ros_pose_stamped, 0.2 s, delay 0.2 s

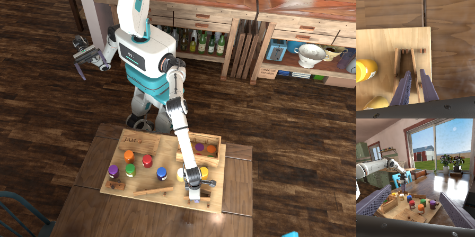R 337 -89 376, 31 95 -7, 92 -31 -25, 128. L 395 702 49, -9 11 -99, 78 62 0, 24. Base. Camera 849 941 1325, -47 -40 -79, -67 75 2
right_pose: {position: {x: 0.3368, y: -0.0888, z: 0.3762}, orientation: {x: -0.640, y: -0.354, z: -0.497, w: 0.467}}
right_gripper: {position: 0.1280}
left_pose: {position: {x: 0.3954, y: 0.7019, z: 0.0494}, orientation: {x: -0.434, y: -0.898, z: -0.030, w: 0.063}}
left_gripper: {position: 0.0240}
base: {forward: 0.0000, left: 0.0000, turn_left: 0.000}

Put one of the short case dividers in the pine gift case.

right_pose: {position: {x: 0.3367, y: -0.0889, z: 0.3761}, orientation: {x: -0.640, y: -0.354, z: -0.497, w: 0.467}}
left_pose: {position: {x: 0.3957, y: 0.7023, z: 0.0486}, orientation: {x: -0.434, y: -0.898, z: -0.031, w: 0.063}}
left_gripper: {position: 0.0000}
base: {forward: 0.0001, left: 0.0000, turn_left: 0.000}
